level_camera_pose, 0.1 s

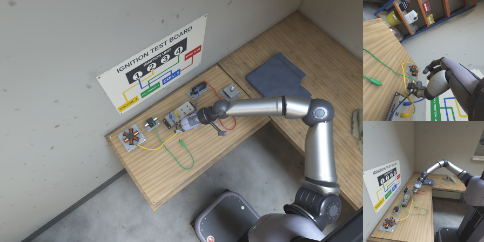R 8 854 305, -34 93 16, -88 -25 -41, 14, tips 15 21 91, 15 58 91, 5 36 62, -8 34 55. Base. Camera 1015, 1 93 37, 100 -1 0
R502713326466593516412475459014t500500500i500500500m500500500r500500500 B500500500

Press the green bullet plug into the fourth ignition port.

R503727321467588533421493439014i501501501
